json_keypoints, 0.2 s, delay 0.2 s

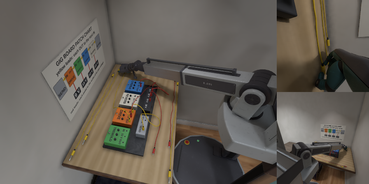R 865 -347 11, 22 -63 -74, 94 33 0, 9, tips 17 28 104, 17 68 105, 6 36 87, -8 31 78, -18 32 70. Base. Camera 368 641 902, 25 -65 -72, -94 -34 -1
{"arm": {"points": [838.5, -271.1, 100.2, 851.0, -351.6, 10.8, 878.9, -341.8, 10.8], "thumb": [17.3, 27.5, 104.2], "index": [17.4, 68.0, 105.2], "middle": [6.3, 35.9, 86.6], "ring": [-8.3, 30.8, 78.1], "little": [-17.9, 32.1, 69.9]}, "base": [0.0, 0.0, 0.000]}

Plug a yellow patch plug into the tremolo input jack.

{"arm": {"points": [838.1, -271.0, 98.1, 854.1, -350.3, 8.7, 875.0, -343.0, 8.7], "thumb": [17.3, 32.5, 104.2], "index": [18.5, 63.0, 105.1], "middle": [6.1, 36.2, 86.6], "ring": [-8.2, 30.8, 76.9], "little": [-17.4, 32.6, 70.2]}}
